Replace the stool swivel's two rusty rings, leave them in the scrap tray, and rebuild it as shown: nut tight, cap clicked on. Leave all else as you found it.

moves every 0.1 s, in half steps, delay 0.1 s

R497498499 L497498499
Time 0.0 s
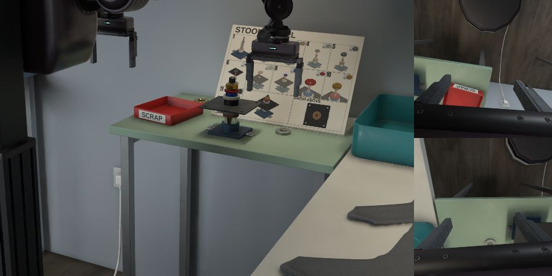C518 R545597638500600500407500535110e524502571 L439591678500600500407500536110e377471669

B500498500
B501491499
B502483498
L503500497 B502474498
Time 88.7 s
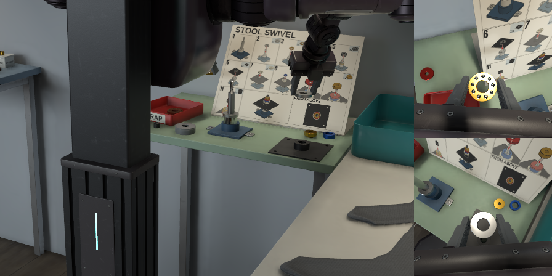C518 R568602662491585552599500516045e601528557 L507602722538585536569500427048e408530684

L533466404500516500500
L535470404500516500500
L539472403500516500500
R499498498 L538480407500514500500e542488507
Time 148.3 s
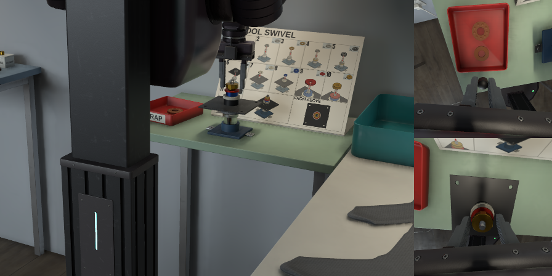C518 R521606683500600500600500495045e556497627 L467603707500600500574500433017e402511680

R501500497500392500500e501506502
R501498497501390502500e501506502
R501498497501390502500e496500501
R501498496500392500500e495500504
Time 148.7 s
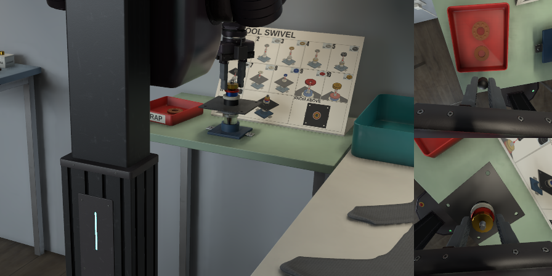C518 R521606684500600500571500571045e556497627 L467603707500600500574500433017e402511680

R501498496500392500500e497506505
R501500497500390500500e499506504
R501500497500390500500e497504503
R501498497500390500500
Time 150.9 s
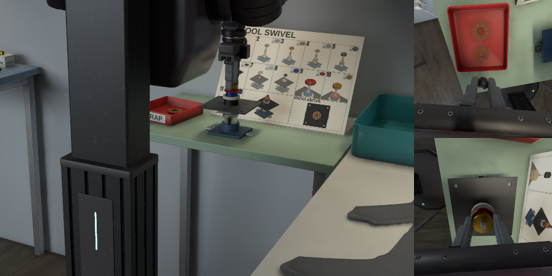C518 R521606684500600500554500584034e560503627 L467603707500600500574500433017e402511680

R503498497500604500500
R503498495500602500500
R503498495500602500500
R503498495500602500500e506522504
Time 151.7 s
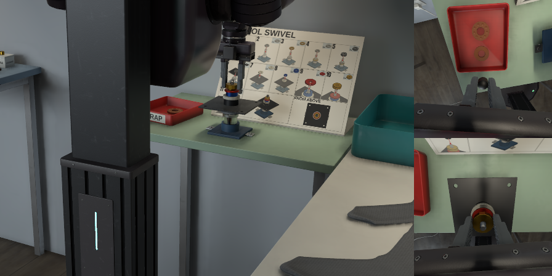C518 R521606684500600500585500447034e565512628 L467603707500600500574500433017e402511680

R501498496499602498500e495502504
R501498496499602498500e493500504
R501496496499602498500e493502504
R501496496500602500500e493500504
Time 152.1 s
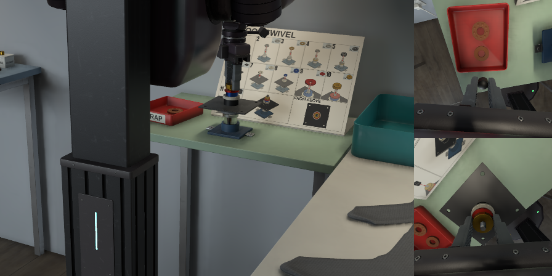C518 R521606684500600500524500403034e565512628 L467603707500600500574500433017e402511680

R501496496500602500500e495502504
R501496496500604500500e493500504
R501496497500604500500e495502504
R501496497500602500500e495502504
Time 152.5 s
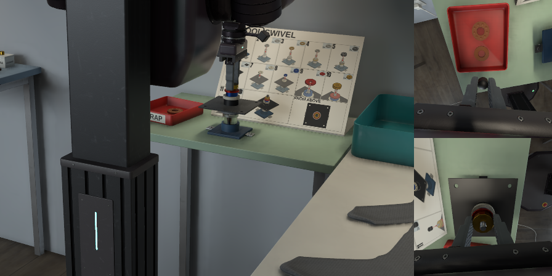C518 R521606683500600500449500414034e564511628 L467603707500600500574500433017e402511680

R501496497500602500500e495504504
R501496497500604500500e495502504
R501496497500604500500e497502503
R501496497500604500500e493500504
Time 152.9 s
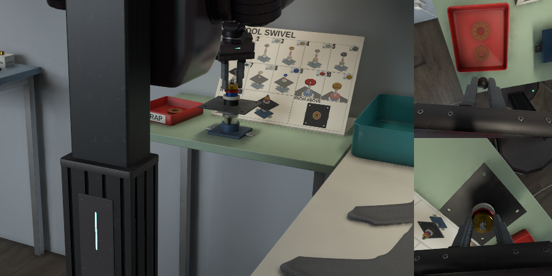C518 R521606683500600500403500474034e564512628 L467602707500600500574500433017e402511680

R501496497500600500500
R501496497500576500500
R501496497500546500500e499506503
R501496497500524500500
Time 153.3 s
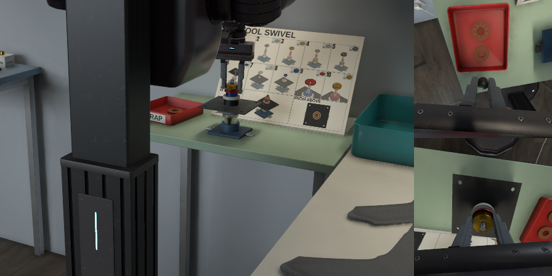C518 R521606683500600500404500527035e565513628 L467603707500600500574500433017e402511680

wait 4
R503494497
hold
hold
R503494497502512499500
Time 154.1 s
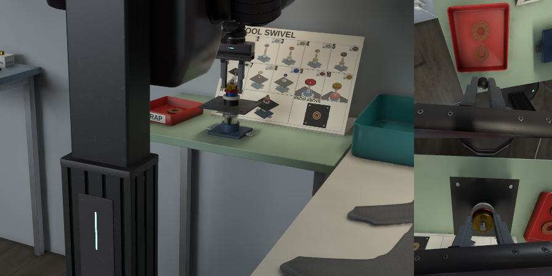C518 R521606683500600499405500531035e565513628 L467603707500600500574500433017e402511680

R503494497502520499510
R503494497500522500500
R503494497500522500500
R503496497
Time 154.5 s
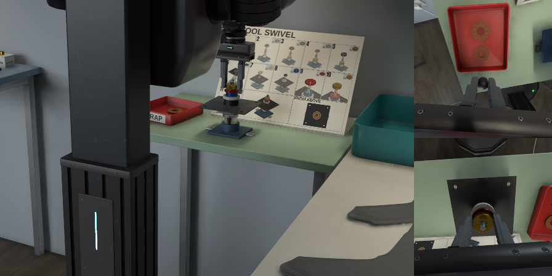C518 R521606683500600500410500543035e566514628 L467603707500600500574500433017e402511680

R503498497500504500500
R501498496500488500500
R499500496500470500500
R499500498500444500500
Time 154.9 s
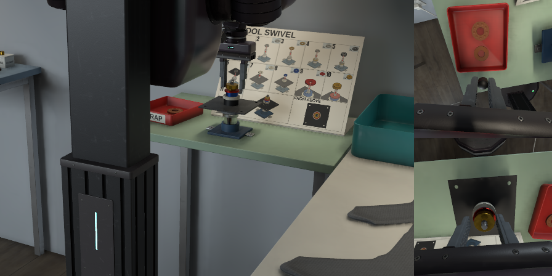C518 R522606683500600500406500534045e565514628 L468603707500600500574500433017e402511680

R499500498500420500500e486480503
R501498496500410500500
R501498496500410500500
R501498496500410500500e484480503
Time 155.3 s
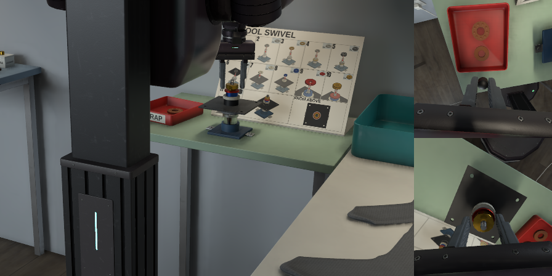C518 R521606683500600500404500471045e563509628 L467603707500600500574500433017e402511680

R501498497500412500479
R501498497500434500500
R501500497500460500500
R501500497500480500500
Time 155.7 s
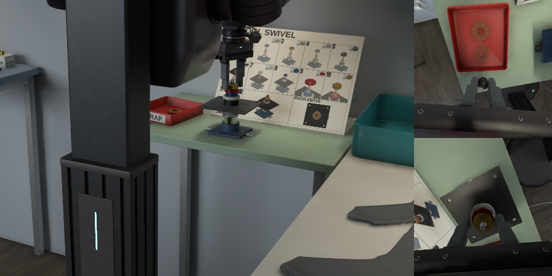C518 R521606683500600500430500428038e561506628 L467603707500600500574500433017e402511680

hold
R501498497
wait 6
R501500497
hold
hold
R501500497500514500500
R501500497500528500500e499504503
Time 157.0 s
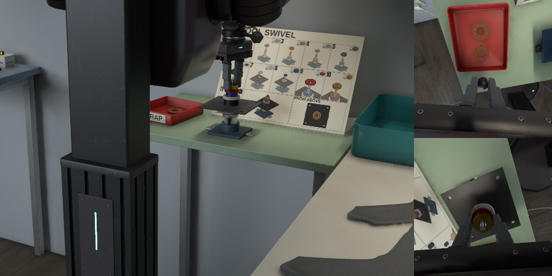C518 R521606683500600499432500427034e561506628 L467603707500600500574500433017e402511680

R501500497500532500500
R501500497502530499500
R501500497502532499500
R503500497500532500500
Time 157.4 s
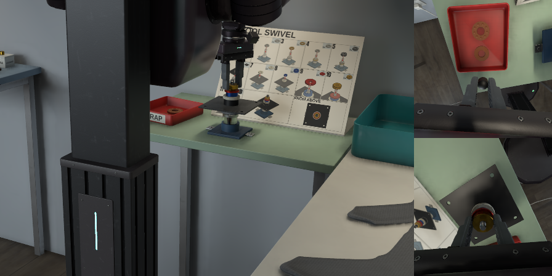C518 R521606683500600500418500442036e562507628 L467603707500600500574500433017e402511680

R501500497500520500500
hold
hold
R501498497500500500519
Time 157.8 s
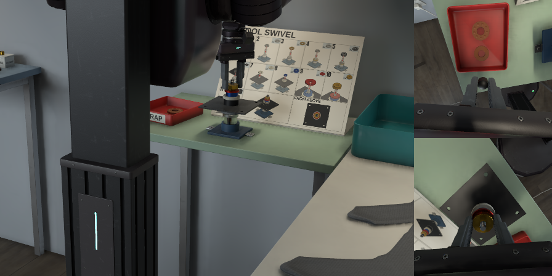C518 R521606683500600500412500452035e562508628 L467603707500600500574500433017e402511680

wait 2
L503498497
L514496491
R501496497 L528492484500502500500e531486504
R501486497 L552486474e550474504
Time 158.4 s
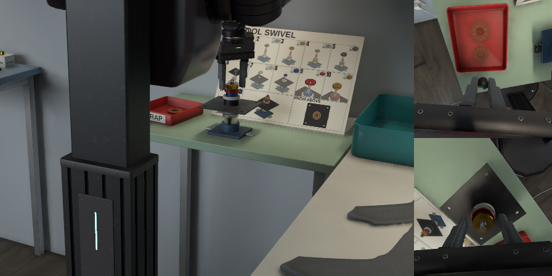C518 R521606683501600500412500452054e562507628 L469602706500600500574500433017e405510681

R506472494501498502516 L575480466500500500500e566482508
R525460481501496502500 L586478461e574488507
R548454467500494500500 L589478458e580480501
R567456454500492500500 L591480457e584472493
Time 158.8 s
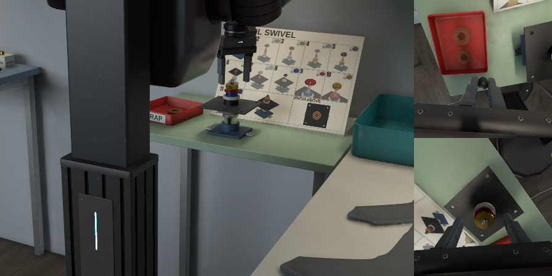C518 R525599681500600500413500450070e567503622 L486599699500600500574500433017e420505681

R578462449500490500500 L589480458
R582468447500490500500e552478436 L589482458
R582470447500490500500e547480434 L590486459
R580470448500490500500e543486433 L586492461
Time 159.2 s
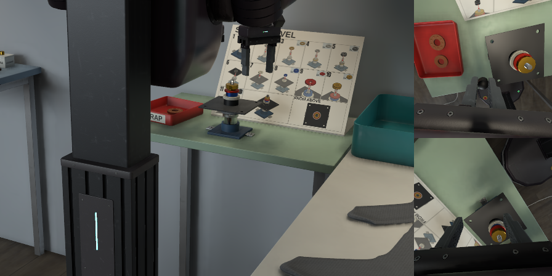C518 R542591670500600500417500444070e580497607 L506595690499600500574500433017e438502679

R580472448499490498500 L578498463
R578474449499490498500 L554506473
R571476453500490500500 L528510484
R551482464 L508508493
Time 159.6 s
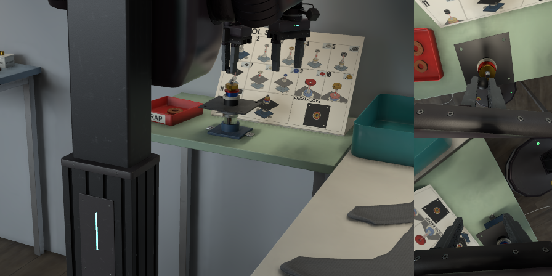C518 R560586659500600501422500437070e589497591 L521595683499600500574501433017e450504676

R528488478497496499500 L499502498
R511494490
hold
hold
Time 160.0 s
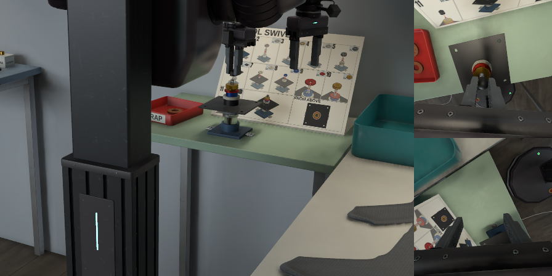C518 R567584655500600500424500435070e590497587 L522596683500600500574500433017e450505676

hold
hold
hold
R496498499 L496498499
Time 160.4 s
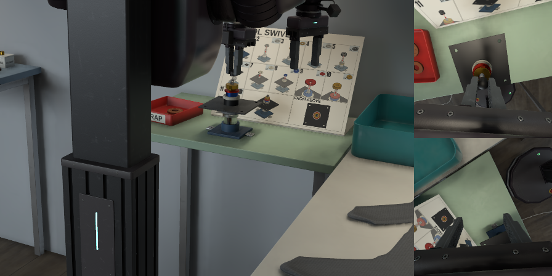C518 R567584655500600499424500435070e590497587 L522596683500600500574500433017e450505676

R494498500 L494498500
hold
R495498497
hold
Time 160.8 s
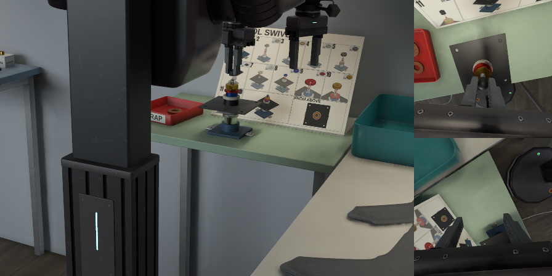C518 R566584655500600499424500435070e590497587 L521596683500600500574500433017e450504676

R497498499
L496504499
L496510499
L496516499
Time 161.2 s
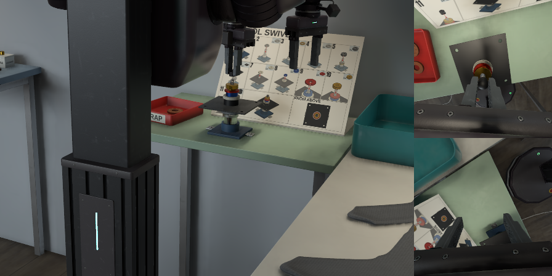C518 R566584655500600499424500435070e590497587 L521597683500600500574500433017e450505676

L497518499
L497518497
L497522497
L495524497
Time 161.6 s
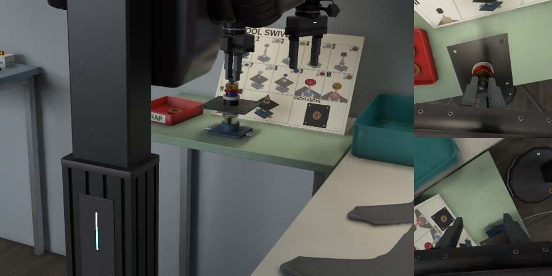C518 R566584655500600499424500435070e590497587 L521601683500600500574500433017e451507677

L495528497
L495532497
L495532497498500501500
hold
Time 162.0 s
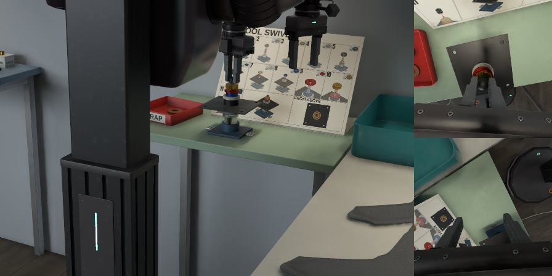C518 R566583655500600500424500435070e590497588 L521602683501600501574500433018e451508677

hold
hold
L495516497
L495508497
L495502497
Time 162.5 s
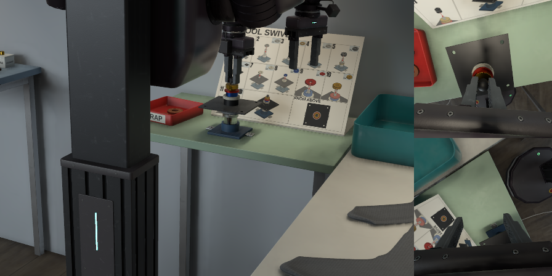C518 R566584655500600499424500435070e590497588 L521602683500600500574500433017e451508677

L495496497
L497494497
hold
hold
hold
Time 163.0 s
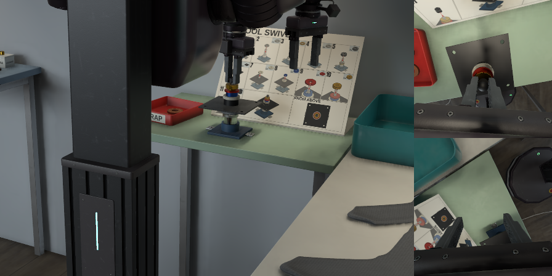C518 R566584655500600499424500435070e590497587 L521602683500600500574500433017e451508677

L497496497500500500523
L497498497
hold
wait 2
L496498499500500500531
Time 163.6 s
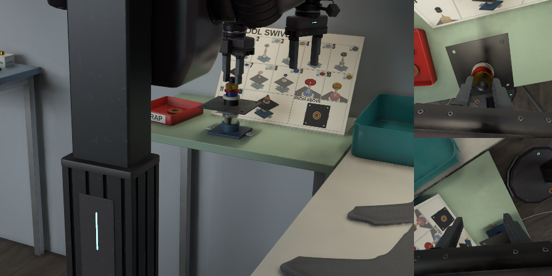C518 R566583655500600499424500435070e590497587 L521602683500600500574500433040e451508677

L496486499
L494470500
L473454503
L448444509e453454499
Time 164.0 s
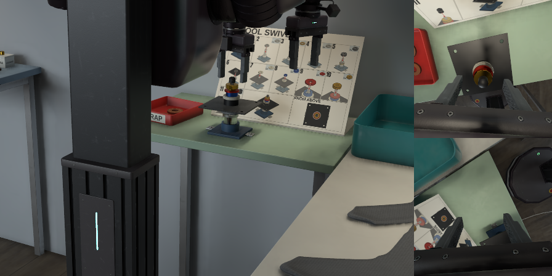C518 R566584655500600499424500435070e590497587 L520598683500600501574501433070e448505677

L425448517e434446497
L411458519e420462501
L405468519e415478505
L411474519498500501500e422486501
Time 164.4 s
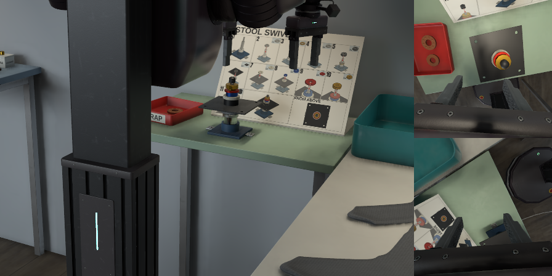C518 R566583655500600499424500435070e590497587 L504587687500600501574500433070e430495677

Re497496503 L435482513
L458488506
L480492503
L494498500
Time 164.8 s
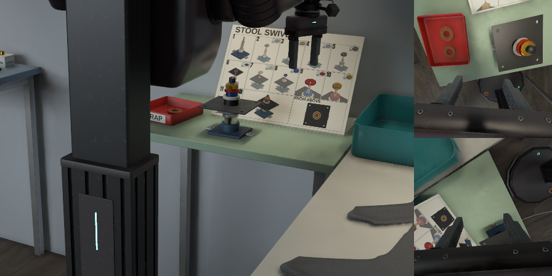C518 R566583655500600499424500435070e590496587 L491584690500600500574500433070e420494677

hold
hold
hold
hold
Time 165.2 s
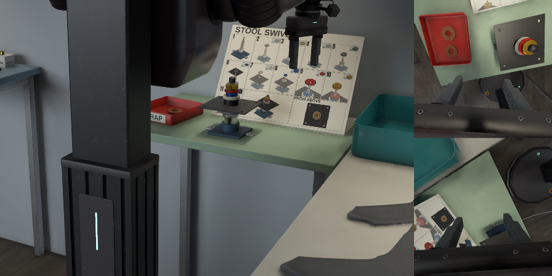C518 R566584655500600499424500435070e590496587 L491584690500600500574500433070e420494677

hold
hold
hold
hold
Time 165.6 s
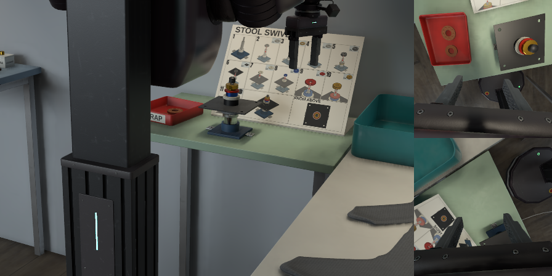C518 R566584655500600499424500435070e590496587 L491584690500600500574500433070e420494677

hold
hold
hold
hold
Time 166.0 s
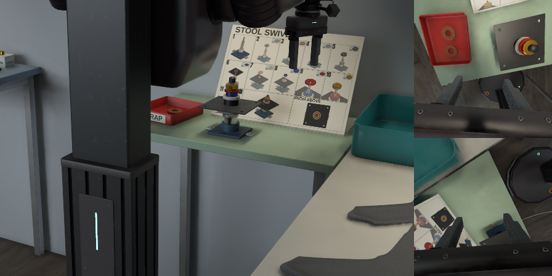C518 R566584655500600499424500435070e590496587 L491584690500600500574500433070e420494677

done
